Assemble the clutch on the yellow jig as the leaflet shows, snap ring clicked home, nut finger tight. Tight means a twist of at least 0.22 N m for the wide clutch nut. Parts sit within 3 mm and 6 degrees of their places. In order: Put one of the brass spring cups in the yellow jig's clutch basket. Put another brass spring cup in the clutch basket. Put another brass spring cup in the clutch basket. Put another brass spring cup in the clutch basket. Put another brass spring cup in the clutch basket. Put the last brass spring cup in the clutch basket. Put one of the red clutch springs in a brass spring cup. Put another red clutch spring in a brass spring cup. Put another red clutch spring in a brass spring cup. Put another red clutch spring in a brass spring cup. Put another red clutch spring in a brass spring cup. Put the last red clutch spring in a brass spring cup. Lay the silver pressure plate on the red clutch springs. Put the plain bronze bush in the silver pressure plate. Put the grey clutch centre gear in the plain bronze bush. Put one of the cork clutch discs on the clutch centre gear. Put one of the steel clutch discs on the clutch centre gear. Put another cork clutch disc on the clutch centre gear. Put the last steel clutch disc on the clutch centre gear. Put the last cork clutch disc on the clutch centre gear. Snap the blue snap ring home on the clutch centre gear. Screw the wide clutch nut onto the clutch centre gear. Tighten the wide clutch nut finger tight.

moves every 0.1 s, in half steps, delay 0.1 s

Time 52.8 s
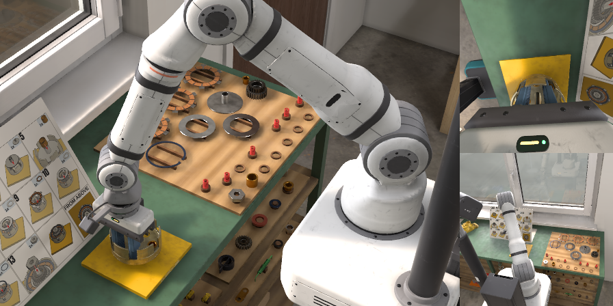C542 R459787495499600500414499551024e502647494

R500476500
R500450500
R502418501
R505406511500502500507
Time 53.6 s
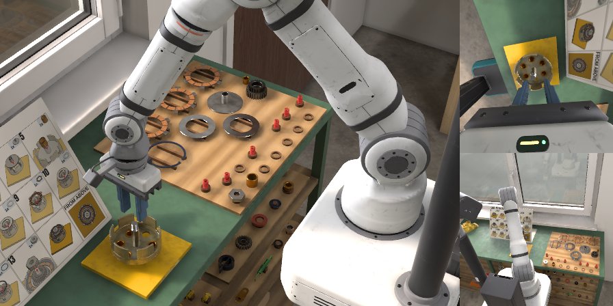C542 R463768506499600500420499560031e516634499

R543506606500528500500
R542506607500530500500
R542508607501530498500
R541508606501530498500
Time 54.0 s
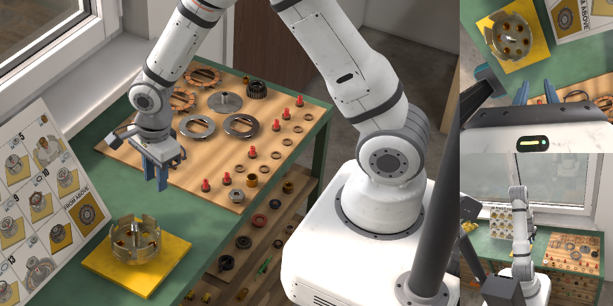C542 R471770526499600499433499574031e520633512

R541506606502528501500
R541506606502528501500
R542508607501530498500
R541508606501530498500
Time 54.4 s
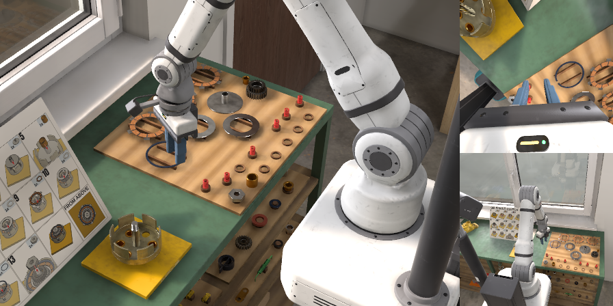C542 R481771552498600500453500588031e524634525

R541508606500528500500
R541506606500528500500
R542506607501530498500
R541508606503530500500
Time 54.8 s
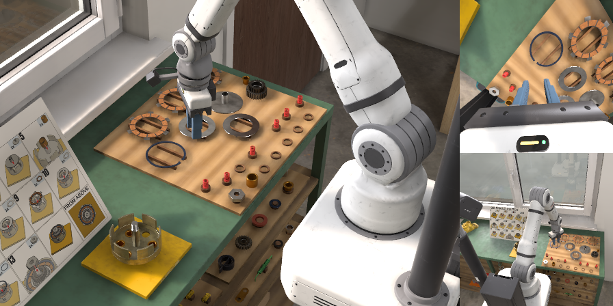C542 R490773575499600499473500596031e528637538

R542508605503528500500
R541506606500528500500
R541506606500530500500
R541508606501530498500
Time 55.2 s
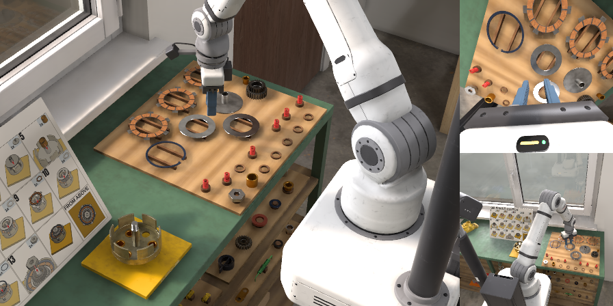C542 R499774598499600500494500600031e534642551

R541508606501528498500
R542508607500528500500
R542508607502528501500
R542508605503528500500
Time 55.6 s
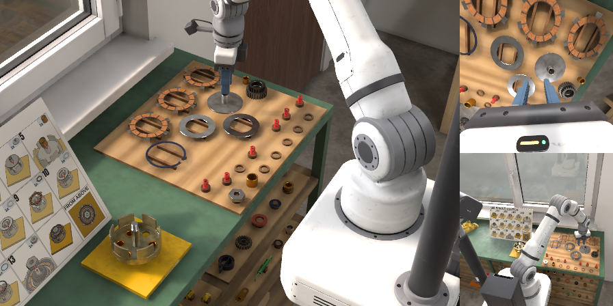C542 R507776618499600499513501599031e539650563

R541506606501530498500
R540508603500528500500
R535522590500524500500
R526534567500518500500
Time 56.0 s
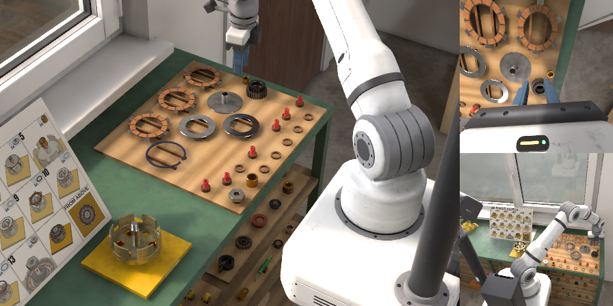C542 R517778643499600500536501593031e545661574

R514538539503510500500
R505532513503504500500
R500518500
R498508499
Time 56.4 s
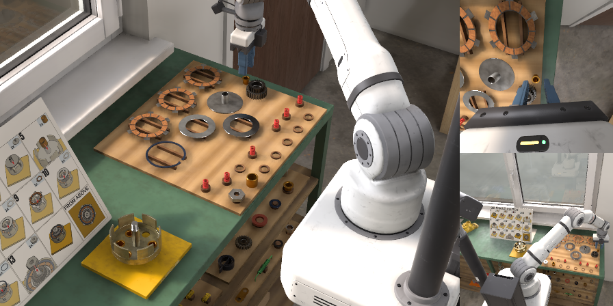C542 R520784650499600500542500591031e546671580

hold
hold
R501500498
hold
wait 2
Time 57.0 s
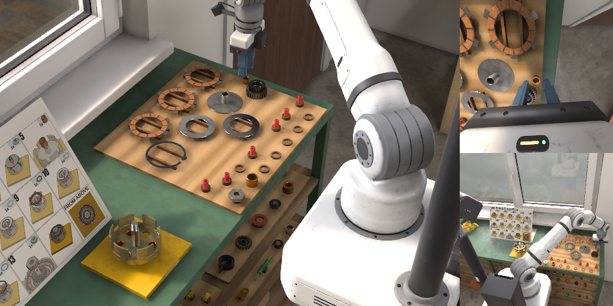C542 R520786650499600500542500591031e546671580

R498514499
R498528499
R498532499
R500524500
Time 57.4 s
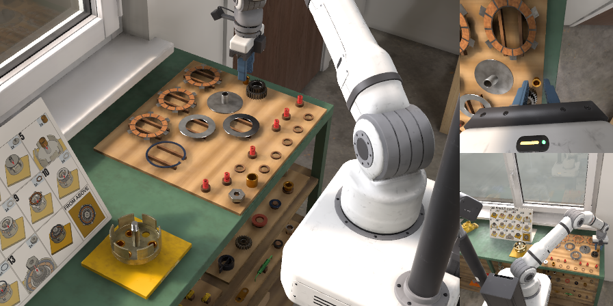C542 R519789650499600500542500591031e545673581

hold
R500504500
hold
R500500500500500500480
hold
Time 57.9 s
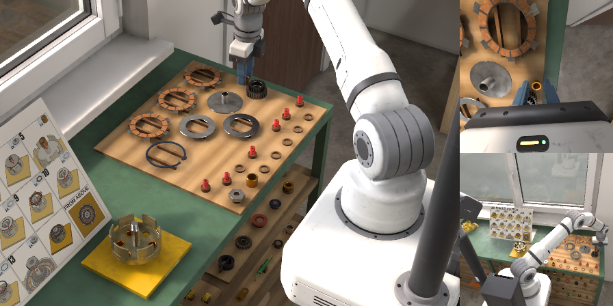C542 R519792649499600500542500591031e545676582

hold
hold
hold
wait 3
R500478500
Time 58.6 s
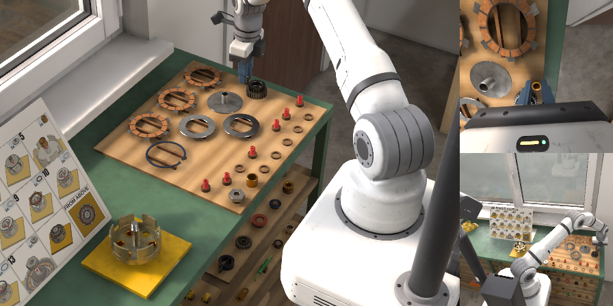C542 R519792650499600500542500591019e545676582

R499456494
R489444470500492500500
R478448441500482500500
R468462417500474500500
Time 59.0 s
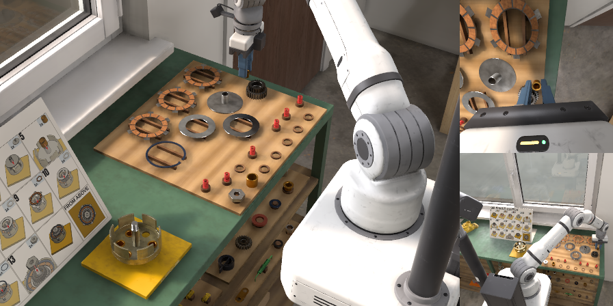C542 R519785647499600501540500592019e545669579

R465478403498472499500
R463486399497470500500
R463486399499470502500
R464486397500470500500
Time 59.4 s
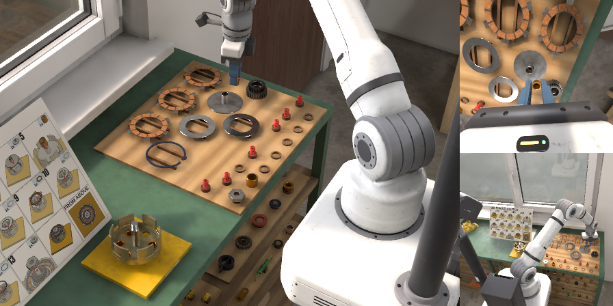C542 R512779630499600501524500597019e541656568

R464488397500470500500
R462488398498470499500
R463486399498470499500
R463486399500470500500
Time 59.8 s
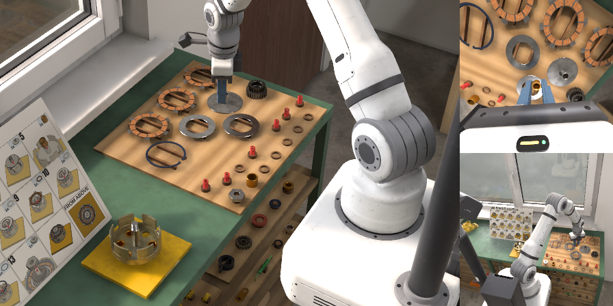C542 R503776606499600501498499600019e536646557

R463488399499470502500
R463488399499470502500
R463488399500470500500
R462488398498470499500
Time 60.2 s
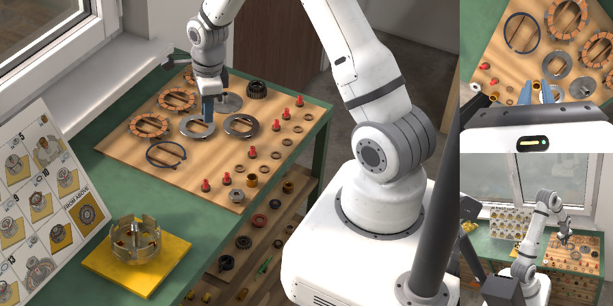C542 R495774584499600501476499597019e531639545

R462486398497470500500
R463486399499470502500
R463488399500470500500
R463488399500470500500
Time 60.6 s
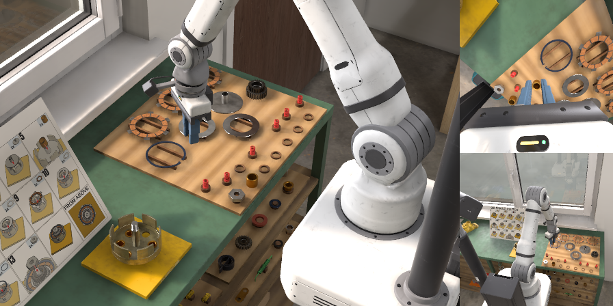C542 R488772565499600500458499591019e527635532

R463488399498470499500
R463488399497470500500
R462488398499470502500
R463488399500470500500
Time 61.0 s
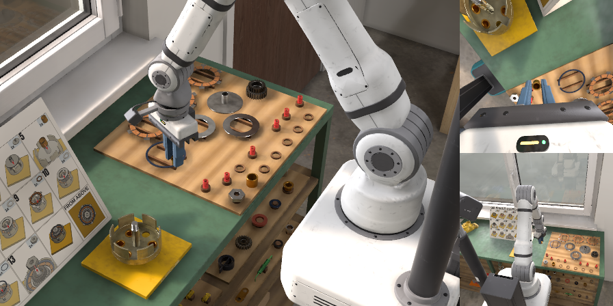C542 R479769541499600500436499577019e524632519

R463488399500470500500
R462492398497470500500
R463500403497470500500
R473524427500478500500
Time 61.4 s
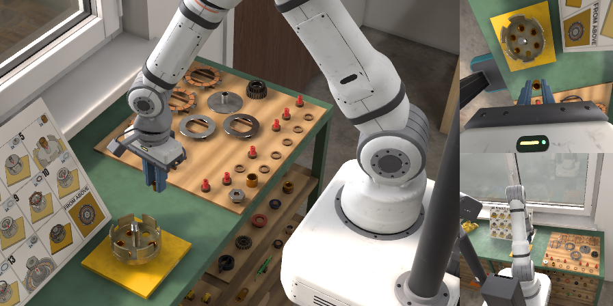C542 R471767519499600500421499561019e521631507

R482546456500486500500
R494550481
R499536494
R500518500
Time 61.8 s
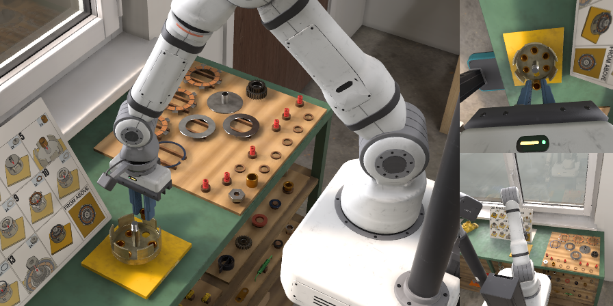C542 R467774508500600500414500551019e514636502

hold
hold
hold
R502518501
